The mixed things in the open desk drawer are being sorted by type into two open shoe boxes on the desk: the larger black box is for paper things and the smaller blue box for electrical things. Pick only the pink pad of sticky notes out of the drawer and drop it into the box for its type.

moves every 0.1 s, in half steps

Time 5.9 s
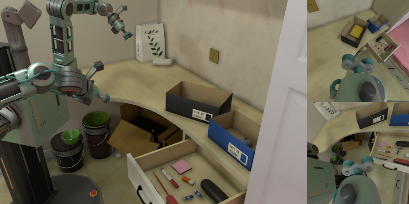C529 R451607458528564571586517451040e370581378 L467592595564572474464499407040e398545550

hold
L503504495500500502500
L510510484501500504500e498502489
L523522464504500509500e495504478
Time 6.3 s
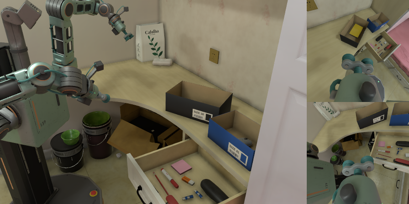C529 R451607458528565571586517451040e369581378 L468594592563574474464498407040e398546550

L534536444505500514500e507510461
L546550427506500518500e529518445
L546550427506500518500e528518449
L527530457
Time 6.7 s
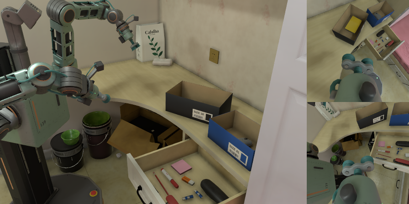C529 R452608457528564571585517451040e369581378 L477603578553582478464498407040e402549540

L507508487
hold
hold
L502500500500502500500
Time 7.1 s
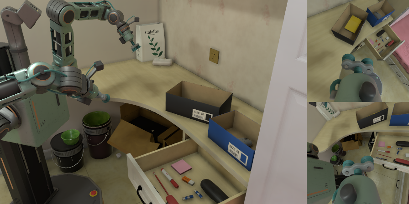C529 R451607458528564571586517451040e370581378 L477603578553582478464498407040e402549539

L511506496504506499500
L523514491507512496500
L539524482512520491500e516504502
L551532475517528490500e522506501
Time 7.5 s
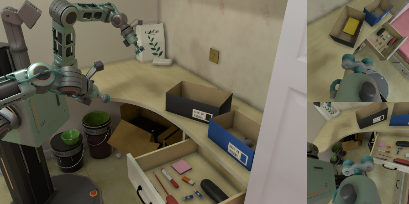C529 R451607458528564571586517451040e369581378 L484607575554581477453506412040e405550539

L556536470521530489500
L559540467522530487500
L560542463521530489500
L557542458521530489500e531514491
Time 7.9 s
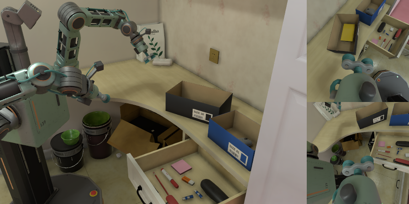C529 R451607457528564571586517451040e369581378 L496616567555580477436523427040e414553536

L556542454521530489500e519508498
L553544449521530489500e522512493
L553546441521530489500e526516487
L552548434521530489500e520510492
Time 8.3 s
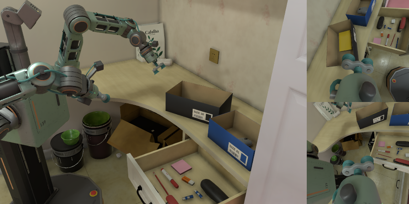C529 R451607458528564571586517451040e369581378 L508626556556579477424539448040e419556534

L548550425521530489500e519512490
L543552420523528491500e517514488
L541552413523528491500e517514490
L536552406520526492500e518512492
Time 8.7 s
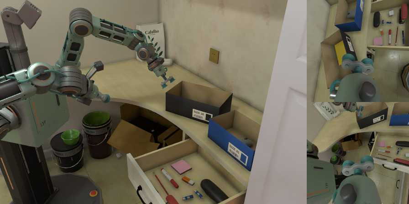C529 R451607457528564571586517451040e369581378 L518637538556579478418550473040e423559532

L531550404520524494500e518514492
L527552404519520496500e522516493
L524556407517518498500e530520495
L523562411516516500500e540528495
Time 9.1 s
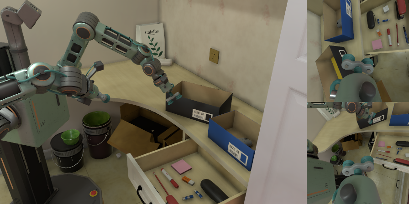C529 R451607457528564571586517451040e369581378 L523650518555581480416554493040e429563531

L523570419516514502500e550536497
L524580425514512503500e558544499
L521588437511508505500e563554496
L520596449512504509500e558566481
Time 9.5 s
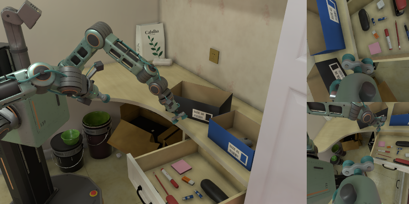C529 R451607458528564571586517451040e369581378 L528668503550585485414551505040e441572530

L520600459513500513500
L516606469515500516500
L513610480516498520500
L514610491517496523500
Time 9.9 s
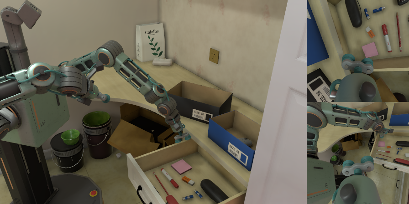C529 R451607457528564571586517451040e369581378 L532691497538593495408538509040e452591523

L513602499517496523500
L510592502515498522500
L505566503512498517500
L501542502508498510500
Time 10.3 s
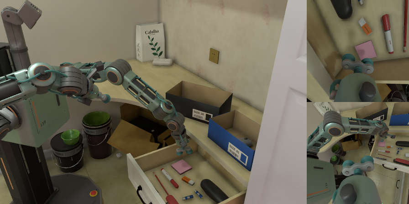C529 R452608457528564571586517451040e369581378 L534708497524597506403523511040e460611521

L500518500
hold
L502498500500500500500
hold
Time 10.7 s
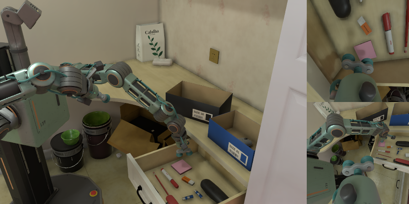C529 R451607457528564571586517451040e370581378 L534709497523597507403522511040e461614520

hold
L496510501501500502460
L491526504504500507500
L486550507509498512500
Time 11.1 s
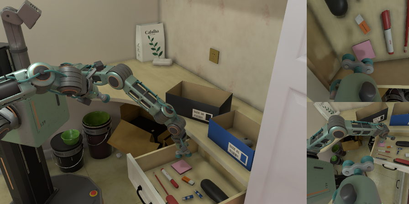C529 R451607457528564571586517451040e370581378 L532713497519598509402518511000e461616520

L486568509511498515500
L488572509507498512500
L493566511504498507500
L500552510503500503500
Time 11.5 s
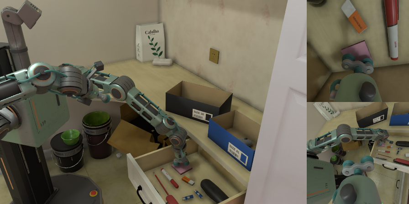C529 R451607457528564571586517451040e370581378 L530728499511598515401510511000e463631520

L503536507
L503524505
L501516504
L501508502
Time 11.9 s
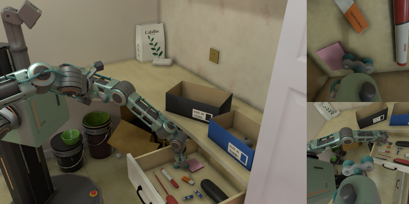C529 R451607457528564571586517451040e370581378 L531733500511598515401510511000e463637521

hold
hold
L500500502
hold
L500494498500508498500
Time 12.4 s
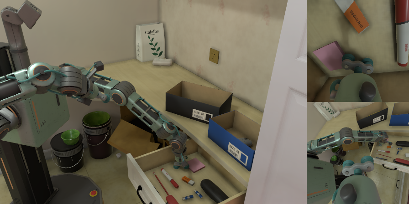C529 R451607457528564571586517451040e370581378 L531733500511598515401510511000e463638521

L501486496503516497500
L512476494505532495500
L528472496506544493500
L549486501506544491500
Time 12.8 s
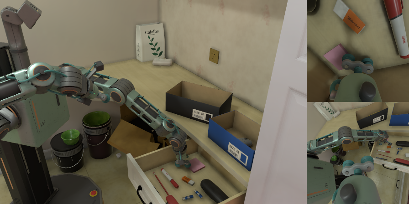C529 R451607457528564571586517451040e370581378 L534728499518597515406513533000e462634519

L560504506506536491500
L550518507504522493500
L533522508
L519520507
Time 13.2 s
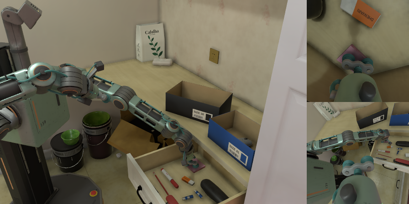C529 R451607458528564571586517451040e370581378 L544731500525596514414516549000e464647524

L509516504
L505512505
hold
hold
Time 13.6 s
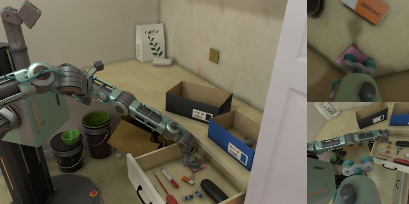C529 R451607458528564571586517451040e369581378 L545733501526596513414516549000e463654527

hold
L495490497
L489476493
L477452484502502500500
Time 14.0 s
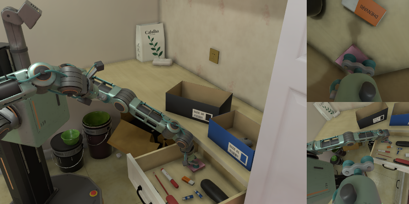C529 R452608458528564571586517451040e370581378 L544731501526596513414516549000e464648524

L462434479
L443416470e470370446
L434406466
L434396466500500500500e454372467
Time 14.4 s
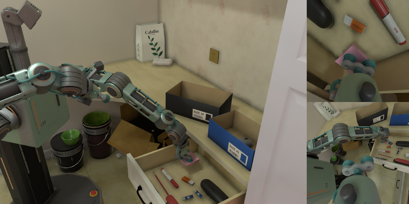C529 R451608457528564571586517451040e369581378 L534715495526596514415516550000e458621514

L440392467498500500500e459376492
L451386474494502490500e458376511
L461380481491504477500e458374529
L473374485485508466500e460378548
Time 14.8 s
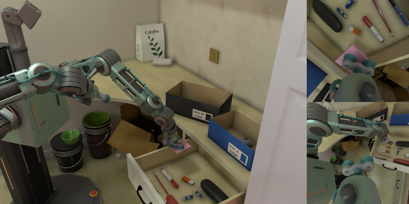C529 R451607457528564571586517451040e370581378 L523691490535593509417526550000e449594516

L483372492483512457500e465390564
L495372503486516454500e462404565
L507374516490518455500
L518388539495518462500
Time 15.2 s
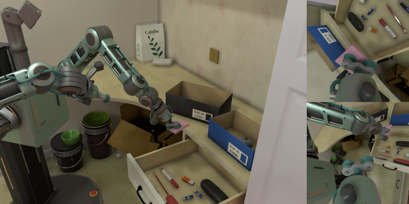C529 R451607458528564571586517451040e369581378 L522663490563577493437556553000e440572529

L528404566501518469500
L539428589512518482500
L545452605522516493500
L547472614533514500500
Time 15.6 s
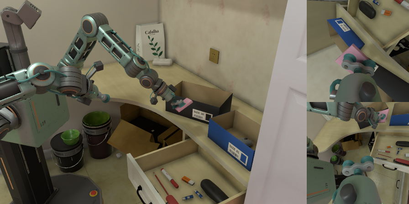C529 R451607458528564571586517451040e369581378 L529647508572568489453560565000e436563542

L549486614539514501500
L549494614542516504500
L551498617544518506500
L550502619539524509500
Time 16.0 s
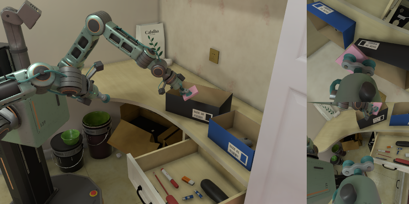C529 R451607457528564571586517451040e369581378 L540645533570572501462536585000e440564548

L548502618534528512500
L548500618529532515500
L549500616525534516500
L543500605519536517500
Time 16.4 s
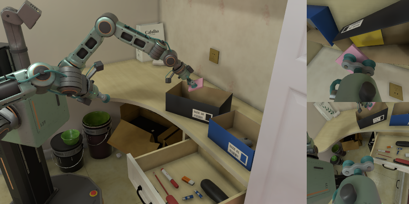C529 R451607457528564571586517451040e369581378 L551645558562579501481513597000e447568560

L537502589513532513500
L526500564508524510500
L516500539505516505500
L507498516
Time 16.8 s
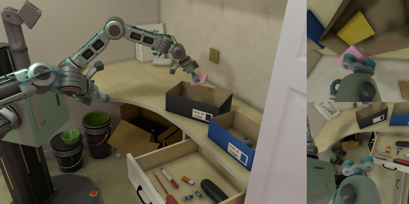C529 R451607458528564571586517451040e369581378 L557645572554584496499506600000e453574570

L501498504
L500500500500500500500
L500500500
hold
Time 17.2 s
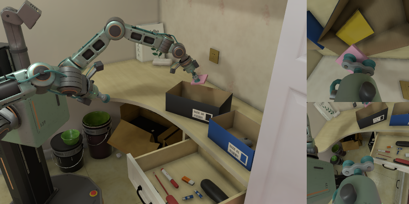C529 R451607457528564571586517451040e369581378 L557645573554584495500506600000e453574571

L500500498500500500500
L503508497499500506500
L509518496497502514500
L518538494492504525500
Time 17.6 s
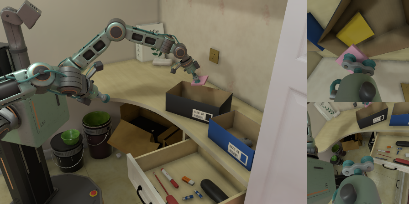C529 R451607457528564571586517451040e369581378 L557647572550587494500507600000e456577571

L522558493488504534500
L522574495488504534500
L519584496489504528500
L511588498494502517500
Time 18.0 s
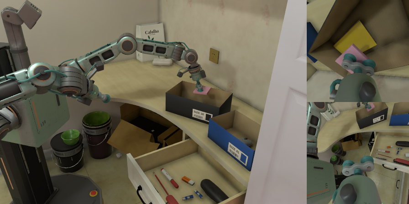C529 R451607458528564571586517451040e369581378 L562662570527595486500515599000e467598576

L504584499
L502570499
L500554500
L500540500
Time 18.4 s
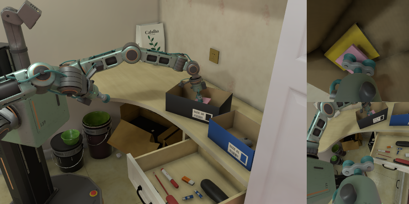C529 R451607457528564571586517451040e369581378 L562677570524596485500515599000e471608576

L500528500
L500518500
L500514500
hold
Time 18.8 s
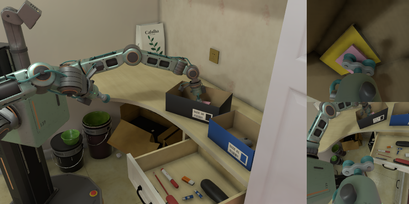C529 R451607457528564571586517451040e369581378 L562682570524596485500515599000e472610576

hold
hold
L500500502500500500530
hold
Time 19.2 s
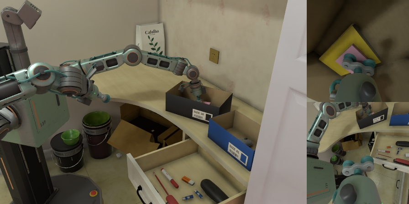C529 R451607457528564571586517451040e369581378 L562682570524596485500516599000e472610576

L500500500
hold
L500498500
L498492500
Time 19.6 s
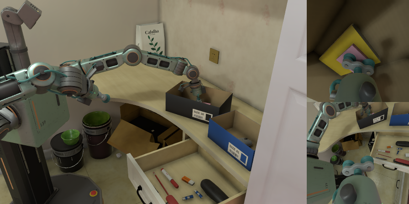C529 R451607458528564571586517451040e369581378 L562682570524596485500515599040e472610576

L498484500
L494462499
L488438499
L478410499500500498500
